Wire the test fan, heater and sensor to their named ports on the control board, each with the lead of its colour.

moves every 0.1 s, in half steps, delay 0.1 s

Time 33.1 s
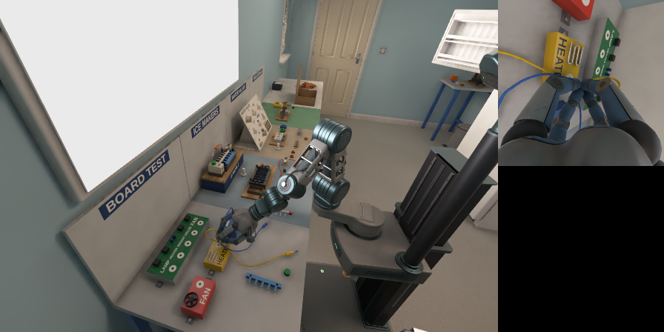C535 R478680393428569494447450568009t500487660i512500660m500515660r494500656e569584419

hold
R502504502489500498500
R502506502483500498500
R501508504487500499500
R500510500
R500512500
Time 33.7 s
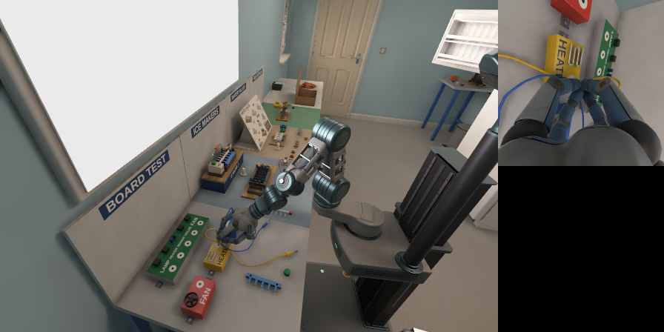C535 R479681393429569489446456572009t500487660i512500660m500515660r494500656e569584421

R500512500
R500512500
R500514500
R500514500
R500512500
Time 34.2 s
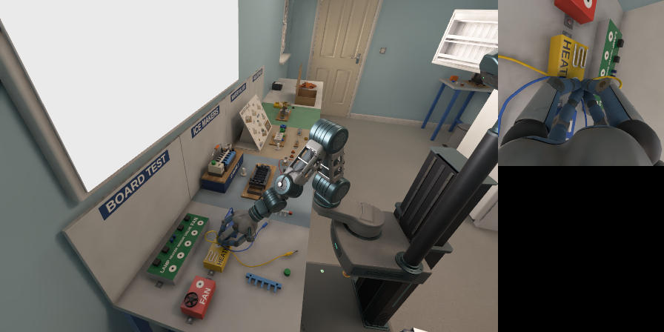C535 R479685393428569488446456572009t500487660i512500660m500515660r494500656e567585420

R500510500
hold
hold
hold
R500504502501500496500t500502499i495500498m500495498
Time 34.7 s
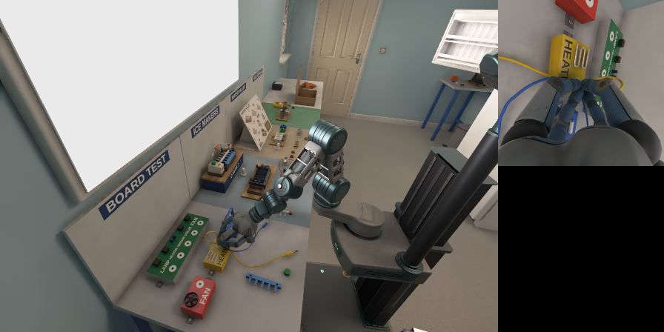C535 R478686393428568488447456572009t500487660i512500660m500515660r494500656e566585419

R500502500502500489500t500499500i501500500m500499500r501500500
R498500500502500483500t500498500i502500500m500502500r498500500
R496496501503500479500t500496500i504500500m500504500r495500500
R490492500506500482500t500492499i512500499m500509499r488500501
R485490497507498486500t500486498i521500497m500518497r480500501
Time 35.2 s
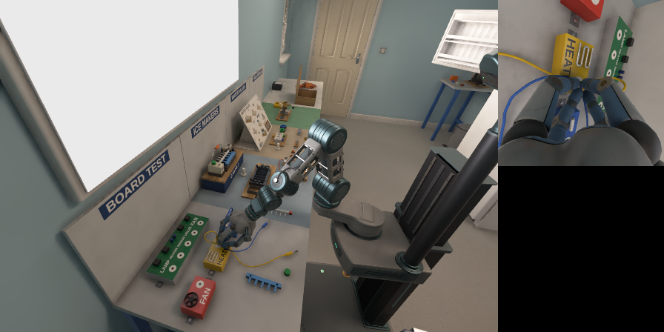C535 R478685393438578491441462571018t500482660i516500660m500519659r489500656e566585421

R483490498508498488500t500489498i520500495m500518496r483500501
R484490500508498490500i513500496m500512497r489500501
R485490497508498490500i501500500m500499500r495500501
R487490499508498490500t500500499i496500501m500495501
R492494500t500501500i495500502m500494501
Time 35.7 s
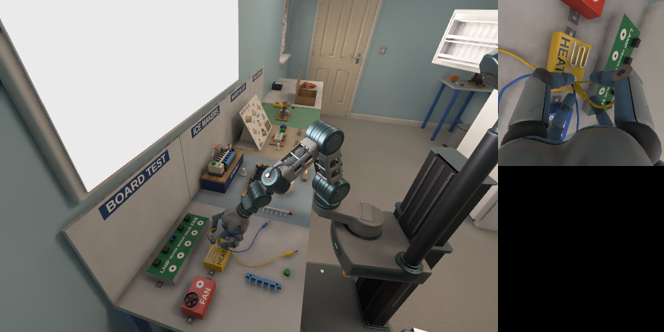C535 R474683393446584495436463567042t500471657i532500657m500532657r472500657e563586419

R496498501502500498500
R500500500
Ri499500500
hold
hold
R505496505494500510500t500505500i494500500m500496500r505500500
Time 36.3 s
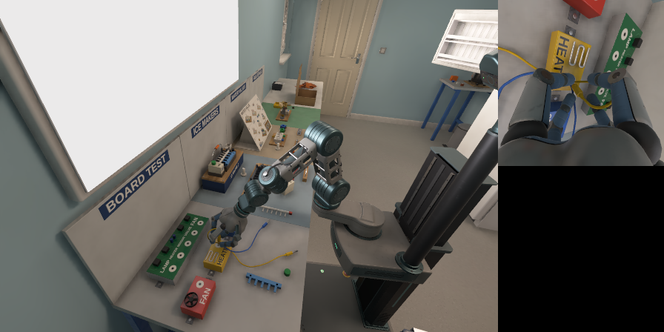C535 R474682393447585496435463567038t500472658i529500658m500529657r472500657e562586418

R508494508487500515500
R508494508489500513500t500506500i494500500m500496500r505500500
Rt500506500i494500500m500496500r505500500
Rt500505500i494500500m500496500r505500500
Rt500506500i494500500m500496500r505500500
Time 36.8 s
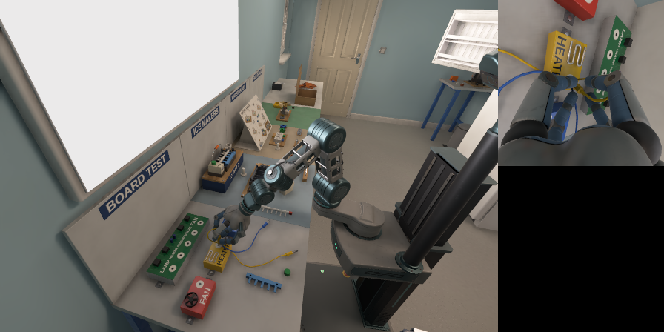C535 R475681394440580490439462569025t500480658i521500658m500524657r479500658e566585422

Rt500506500i494500500m500495500r505500500
Rt500506500i494500500r505500500
Rt500506500i494500500m500495500r505500500
Rt500506500i494500500m500495501r505500500
Rt500502499i499500499m500495500r501500499
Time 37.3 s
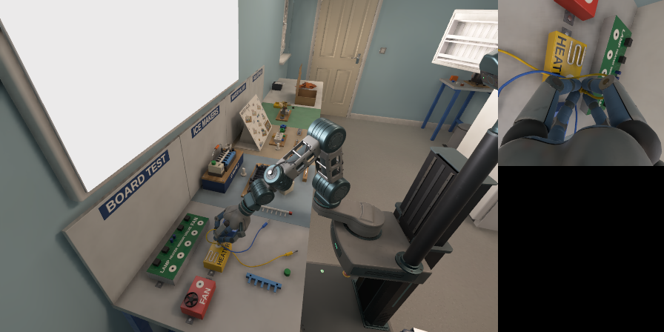C535 R475681394440580490438462569010t500488659i514500659m500517658r485500658e566585422

Rt500508495i487500492m500489494r512500493
Rt500522485i466500476m500469478r532500478
Rt500533474i453500457m500455459r546500459
R500500500502500498500t500535472i451500452m500453454r547500454
R495500495511500493500t500532473r546500455
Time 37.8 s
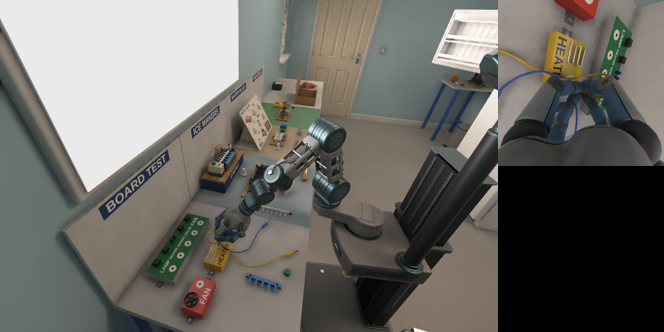C535 R475681394441580490438463569003t500493655i511500657m500515657r490500656e566585422

R491500490521500491500t500531475m500453455
R494506491517500494500r544500456
R497512497
R498520500
R498526500
